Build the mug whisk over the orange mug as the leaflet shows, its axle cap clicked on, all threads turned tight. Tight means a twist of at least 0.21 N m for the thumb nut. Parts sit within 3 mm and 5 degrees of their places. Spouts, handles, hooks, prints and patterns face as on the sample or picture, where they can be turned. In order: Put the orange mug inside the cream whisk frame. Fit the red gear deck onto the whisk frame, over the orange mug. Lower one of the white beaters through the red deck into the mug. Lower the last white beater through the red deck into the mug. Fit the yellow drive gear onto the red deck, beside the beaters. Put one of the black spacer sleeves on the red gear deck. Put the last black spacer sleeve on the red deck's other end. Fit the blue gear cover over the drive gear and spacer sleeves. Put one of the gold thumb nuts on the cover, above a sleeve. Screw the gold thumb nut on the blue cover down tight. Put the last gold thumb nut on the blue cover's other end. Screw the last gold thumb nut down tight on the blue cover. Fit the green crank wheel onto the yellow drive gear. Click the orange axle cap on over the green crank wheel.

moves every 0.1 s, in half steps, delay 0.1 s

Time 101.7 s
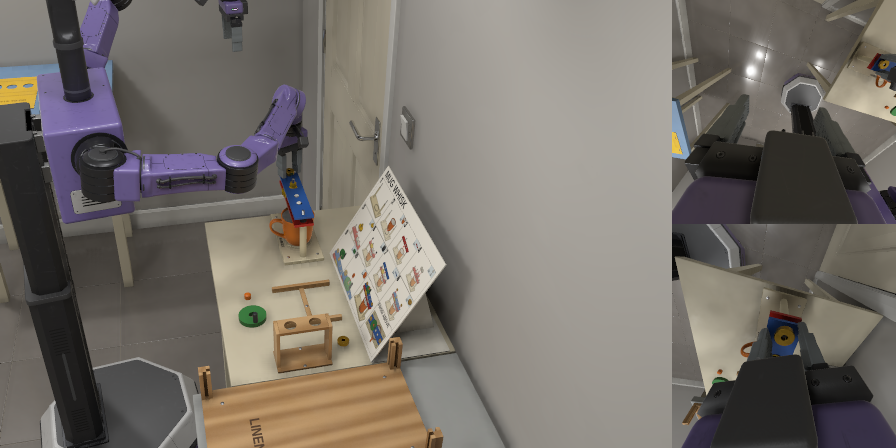C534 R472762696500600500571500571039e447711616 L427695764500600500536500407094e345659765

R500500500501368498500e496530505
R501500498501368498500
R500500500500368500500e493528506
R501500498500368500500
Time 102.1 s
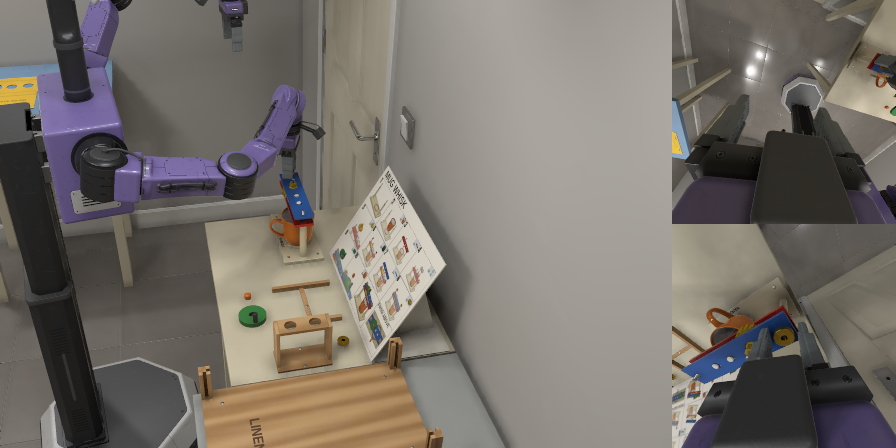C534 R472762696500600500501500600039e446716617 L427695764500600500536500407094e345659765

R500500500500368500500e492528507
R500500500500368500500
R497500501500370500500e492524507
R500500500500384500500
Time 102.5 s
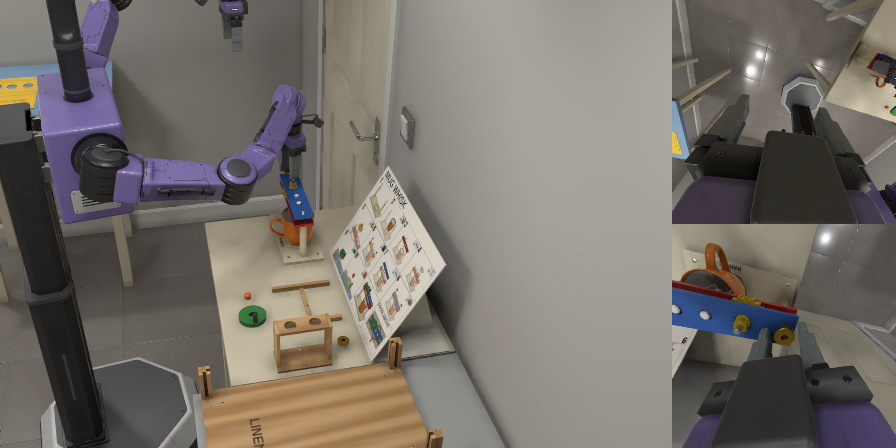C534 R472762696500600500431500572039e445720618 L427695764500600500536500407094e345659765

R500500500500406500500e492520503
R501500498500440500500
hold
R500500500
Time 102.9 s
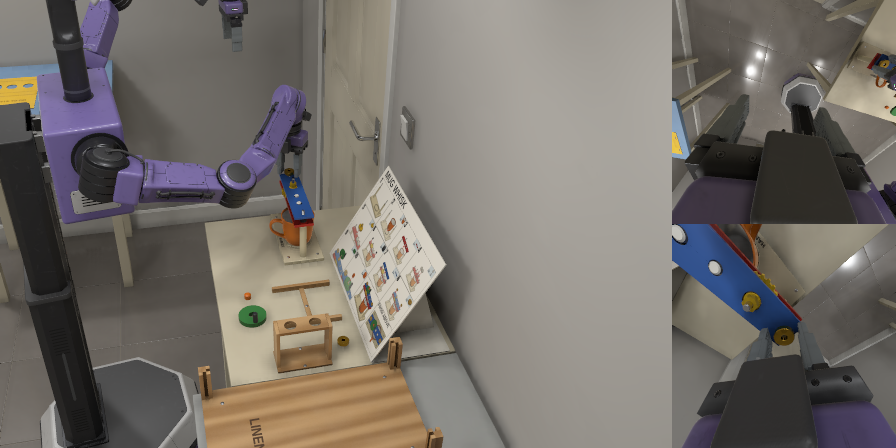C534 R472762696500600500404500529039e444723619 L427695764500600500536500407094e345659765

R500500500500498500471
hold
hold
hold
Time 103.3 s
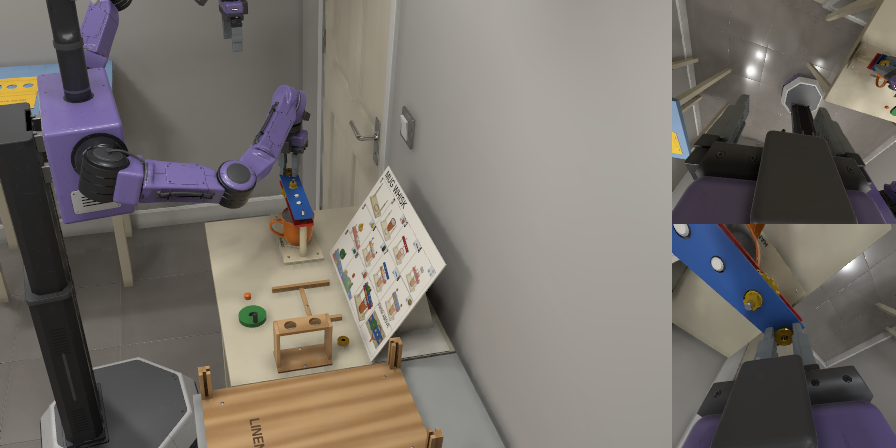C534 R472762696500600500404500527025e444723619 L427695764500600500536500407094e345659765

R500500500501506498500
R500500500500526500500
R500500500500554500500e503490497
R500500500500588500500
R500500500500612500500e505484494
